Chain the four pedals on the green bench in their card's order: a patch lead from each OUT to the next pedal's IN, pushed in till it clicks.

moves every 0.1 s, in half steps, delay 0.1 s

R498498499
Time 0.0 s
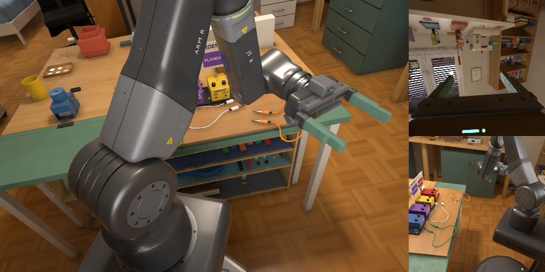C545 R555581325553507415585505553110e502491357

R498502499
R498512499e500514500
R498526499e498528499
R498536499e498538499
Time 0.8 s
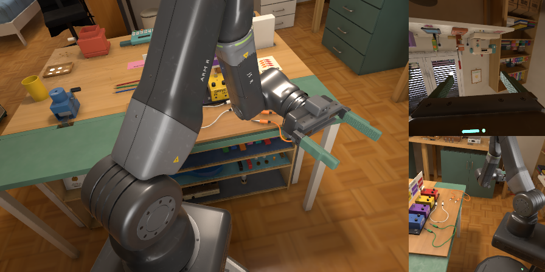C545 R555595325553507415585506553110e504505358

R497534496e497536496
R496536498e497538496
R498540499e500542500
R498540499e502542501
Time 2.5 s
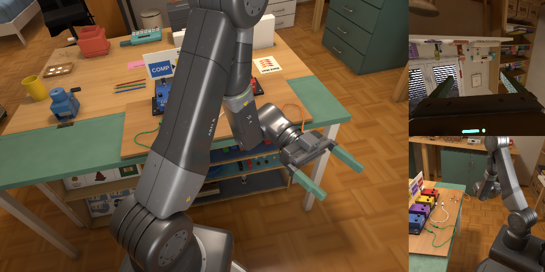C545 R555619326552508415585505553110e501529357

R467506546526518489460
R459508562536524487500
R450510576544528484460
R446510585548530482460
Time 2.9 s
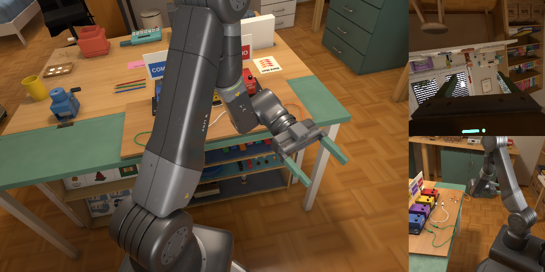C545 R548621337541523412591486539071e492526360

R443510590550532481468
R442510592550532481500
R443508594550534481500
R445508595550534481500
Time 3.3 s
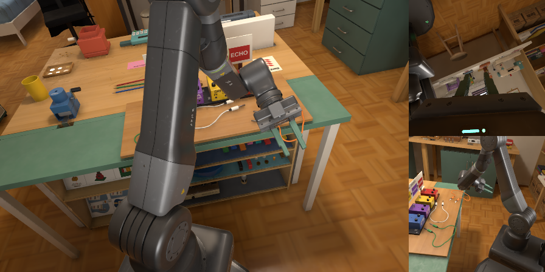C545 R535623358526551418593464507031e483522360

R447510594552532482500
R447510594552532482500
R446508596550532481500
R448508597550532481500
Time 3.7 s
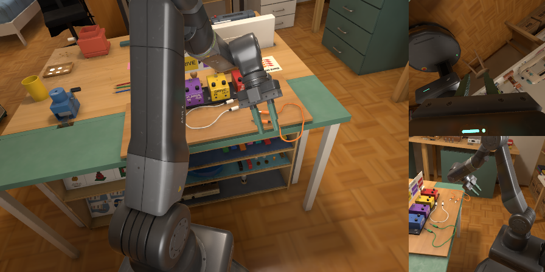C545 R523625379517577438584456469031e475519357

R452510599552534482500
R454512600552534482500
R455514601552532482500
R458516600551532479500
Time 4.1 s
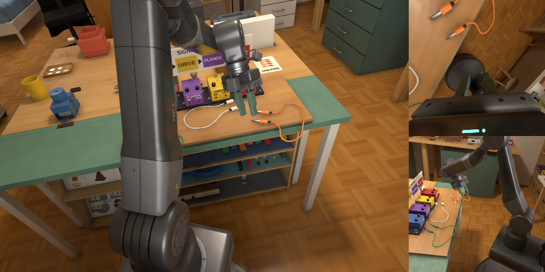C545 R512628402517593467566464434031e469517355

R461518599550532481500
R462520597550530481500
R467518587545528482500
R475516570539522486500
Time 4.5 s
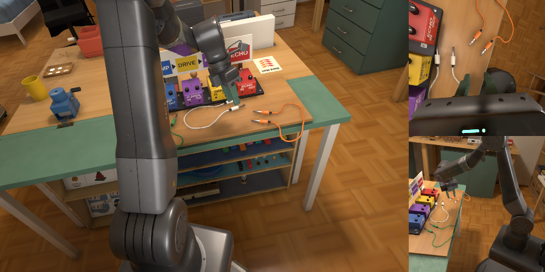C545 R503631424527596497543485411031e463518358

R485512551528516489500
R491508531519510494500
R495504515
R499502502503502499500
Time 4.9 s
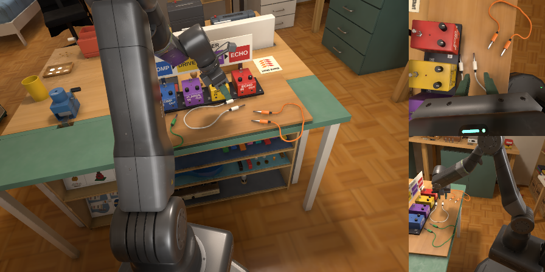C545 R500634434533594510532499405031e461520360

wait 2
R501498498
hold
R501498498
R502498496
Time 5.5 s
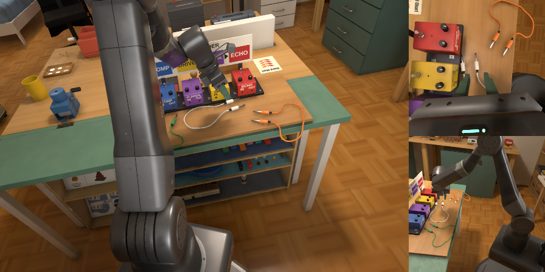C545 R499634435534593511532500405031e461520361

hold
hold
hold
R504512500
R513528502500498500500
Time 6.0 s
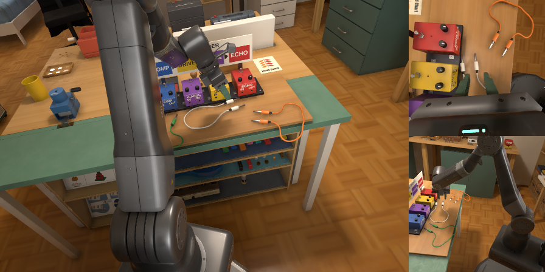C545 R500635434534593511532500405031e461520361

R518546505
R521556504
R519552503501498498500
R516540504
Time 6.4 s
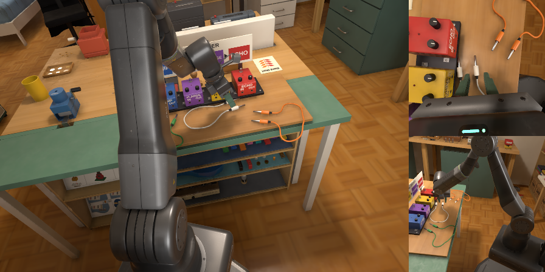C545 R504646436534593511533500406031e464525369

R513530502
R508522502
R503512499
hold
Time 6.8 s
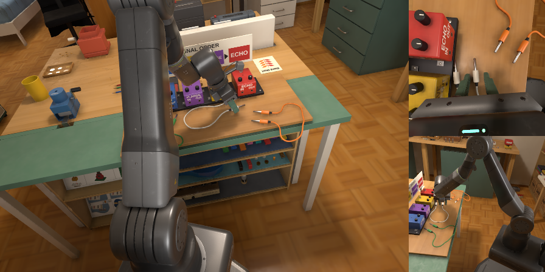C545 R506652436534593512533500406031e465528372

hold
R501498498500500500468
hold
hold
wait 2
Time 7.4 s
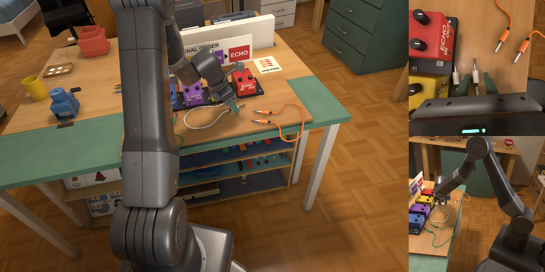C545 R506652436534593512533500406014e466528372

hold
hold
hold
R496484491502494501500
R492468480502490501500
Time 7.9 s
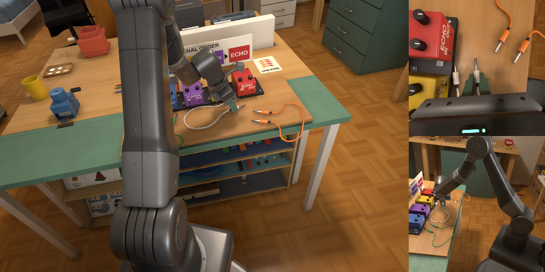C545 R506651436534593512534500406012e466528372

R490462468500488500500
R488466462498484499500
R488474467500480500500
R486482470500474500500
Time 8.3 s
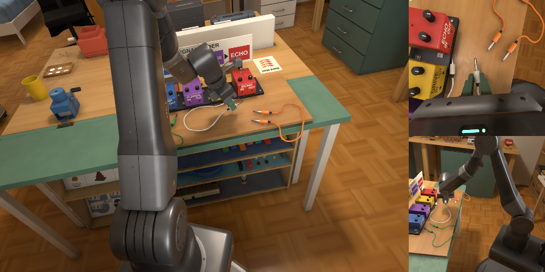C545 R503643429532593517546500411013e464520362

R482488460500464500500
R474490446499454502500
R466492438499448502500
R460494437500448500500
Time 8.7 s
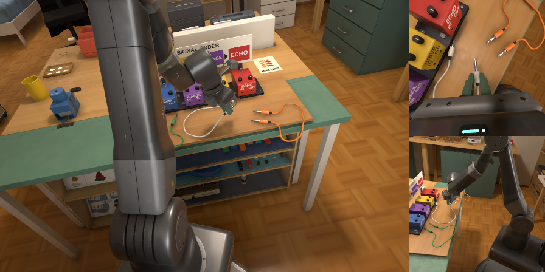C545 R498641418524593526573500431012e463514351

R457496449500452500500
R455498461500456500500
R443498475500452500500
R434498484500448500500
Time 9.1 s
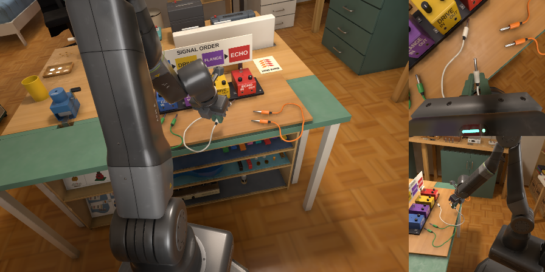C545 R487641409514593534593500462012e460510342

R437500497497450501500
R448500509499458502500
R459500519500470500500
R466500527500478500500
